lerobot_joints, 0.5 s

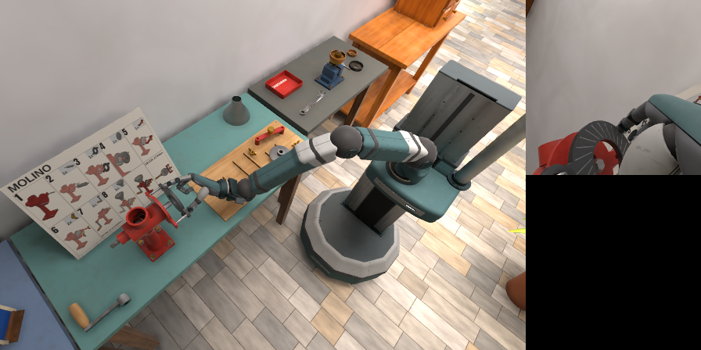R joints 33 64 67 -60 55, 783 -425 165, 100 -6 -7, 0 -78 62, 60, tips 14 -4 124, 14 97 125, 6 45 63. Torso joints 472. Base. Camera 943 3 944, -44 -34 -83, -70 71 9
{"j1.pos": 32.9, "j2.pos": 64.2, "j3.pos": 66.7, "j4.pos": -59.7, "j5.pos": 55.2, "grip.pos": 62, "thumb_x.pos": 13.9, "thumb_y.pos": -4.2, "thumb_z.pos": 124.3, "index_x.pos": 14.2, "index_y.pos": 96.7, "index_z.pos": 125.4, "middle_x.pos": 6.5, "middle_y.pos": 44.7, "middle_z.pos": 62.7, "t1.pos": 472.0, "forward.pos": 0.0, "left.pos": 0.0, "turn_left.pos": 0.0}

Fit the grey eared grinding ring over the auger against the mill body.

{"j1.pos": 31.6, "j2.pos": 70.1, "j3.pos": 54.7, "j4.pos": -54.2, "j5.pos": 55.4, "grip.pos": 48, "thumb_x.pos": 13.9, "thumb_y.pos": 0.8, "thumb_z.pos": 125.3, "index_x.pos": 14.1, "index_y.pos": 92.6, "index_z.pos": 126.4, "middle_x.pos": 6.5, "middle_y.pos": 44.8, "middle_z.pos": 62.8, "t1.pos": 472.2, "forward.pos": 0.1, "left.pos": 0.0, "turn_left.pos": 0.0}
